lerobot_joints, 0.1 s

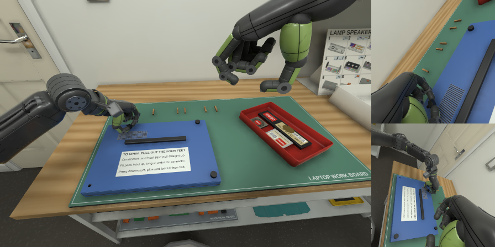R joints 135 55 -79 116 126 -82 19, 299 -132 1080, 0 0 -100, 57 82 0, 18, tips 17 24 106, 17 70 108, 7 44 74, -10 40 66, -21 39 59. L joints 72 46 -59 111 68 -78 27, 494 135 832, -1 0 -100, -84 54 0, 4, tips 19 -33 106, 19 -59 108, 6 -45 62, -10 -43 56, -22 -42 51. Torso joints 228. Base. Head -7 43. Camera 103 -10 1202, 72 -9 -68, -12 -99 0
{"right_j1.pos": 135.4, "right_j2.pos": 55.3, "right_j3.pos": -79.1, "right_j4.pos": 116.1, "right_j5.pos": 126.4, "right_j6.pos": -82.1, "right_j7.pos": 18.8, "right_grip.pos": 18, "right_thumb_x.pos": 16.9, "right_thumb_y.pos": 24.1, "right_thumb_z.pos": 106.2, "right_index_x.pos": 17.4, "right_index_y.pos": 70.0, "right_index_z.pos": 107.7, "right_middle_x.pos": 6.5, "right_middle_y.pos": 43.5, "right_middle_z.pos": 73.8, "right_ring_x.pos": -10.2, "right_ring_y.pos": 40.3, "right_ring_z.pos": 65.7, "right_little_x.pos": -21.2, "right_little_y.pos": 39.2, "right_little_z.pos": 59.3, "left_j1.pos": 72.1, "left_j2.pos": 45.9, "left_j3.pos": -58.9, "left_j4.pos": 111.5, "left_j5.pos": 67.7, "left_j6.pos": -78.2, "left_j7.pos": 27.4, "left_grip.pos": 5, "left_thumb_x.pos": 18.6, "left_thumb_y.pos": -32.6, "left_thumb_z.pos": 106.4, "left_index_x.pos": 19.2, "left_index_y.pos": -59.1, "left_index_z.pos": 108.2, "left_middle_x.pos": 6.1, "left_middle_y.pos": -44.8, "left_middle_z.pos": 62.3, "left_ring_x.pos": -10.2, "left_ring_y.pos": -43.3, "left_ring_z.pos": 55.5, "left_little_x.pos": -21.7, "left_little_y.pos": -41.6, "left_little_z.pos": 50.8, "t1.pos": 227.5, "forward.pos": 0.0, "left.pos": 0.0, "turn_left.pos": 0.0, "pan.pos": -7.0, "tilt.pos": 43.1}

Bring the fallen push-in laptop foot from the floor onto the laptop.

{"right_j1.pos": 135.3, "right_j2.pos": 55.3, "right_j3.pos": -79.1, "right_j4.pos": 116.1, "right_j5.pos": 126.5, "right_j6.pos": -82.1, "right_j7.pos": 18.8, "right_grip.pos": 19, "right_thumb_x.pos": 16.9, "right_thumb_y.pos": 24.3, "right_thumb_z.pos": 106.2, "right_index_x.pos": 17.4, "right_index_y.pos": 69.9, "right_index_z.pos": 107.8, "right_middle_x.pos": 6.5, "right_middle_y.pos": 43.5, "right_middle_z.pos": 73.9, "right_ring_x.pos": -10.3, "right_ring_y.pos": 40.3, "right_ring_z.pos": 65.3, "right_little_x.pos": -20.8, "right_little_y.pos": 39.3, "right_little_z.pos": 59.1, "left_j1.pos": 71.0, "left_j2.pos": 46.2, "left_j3.pos": -59.3, "left_j4.pos": 111.9, "left_j5.pos": 66.8, "left_j6.pos": -77.2, "left_j7.pos": 27.4, "left_grip.pos": 0, "left_thumb_x.pos": 18.5, "left_thumb_y.pos": -36.6, "left_thumb_z.pos": 104.2, "left_index_x.pos": 19.4, "left_index_y.pos": -51.8, "left_index_z.pos": 104.7, "left_middle_x.pos": 6.1, "left_middle_y.pos": -44.8, "left_middle_z.pos": 62.3, "left_ring_x.pos": -10.3, "left_ring_y.pos": -43.6, "left_ring_z.pos": 55.2, "left_little_x.pos": -21.3, "left_little_y.pos": -41.5, "left_little_z.pos": 50.9, "t1.pos": 227.5, "forward.pos": 0.0, "left.pos": 0.2, "turn_left.pos": 0.0, "pan.pos": -7.0, "tilt.pos": 43.1}
